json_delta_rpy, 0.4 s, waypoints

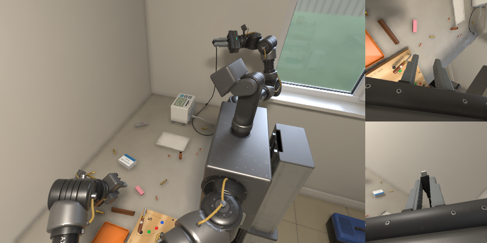R 235 -594 603, 93 36 -4, 31 -75 58, 15. L 430 174 274, -7 -64 -77, -57 -60 56, 30. Base. Camera 99 553 939, 20 -77 -61, -96 -28 3

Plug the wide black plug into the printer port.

{"right": {"position": {"x": -91.3, "y": -137.7, "z": -29.2}, "rotation": {"roll": 8.2, "pitch": 6.2, "yaw": -8.9}, "grip": 0.00}, "left": {"position": {"x": 0.0, "y": 0.1, "z": 0.0}, "rotation": {"roll": 0.0, "pitch": -0.1, "yaw": 0.0}}, "base": {"forward": -0.1, "left": 0.0, "turn_left": 0.0}}
